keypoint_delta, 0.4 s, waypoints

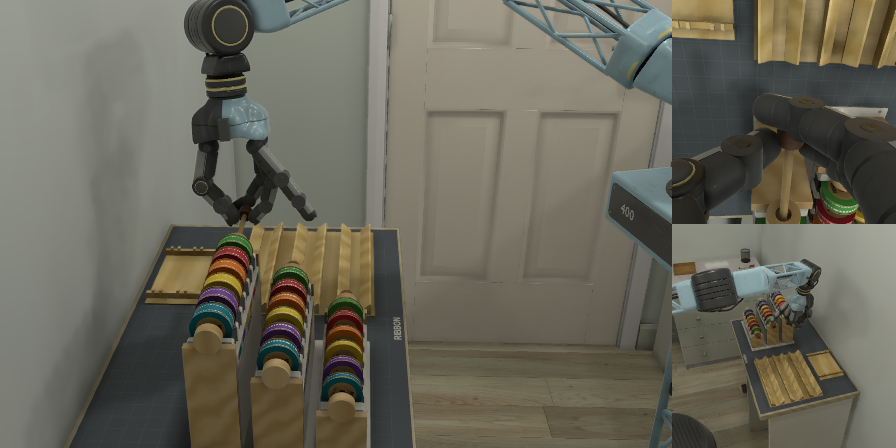R -145 540 1135, 8 98 -17, 100 -8 -2, 11, tips 0 -14 175, 30 -12 170, 0 21 178, -30 106 171. Base. Camera 727, 0 44 90, 100 0 0

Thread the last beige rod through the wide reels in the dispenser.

R501500493511499498488501499t500513494i500502502m500474488r500500500 B500500500
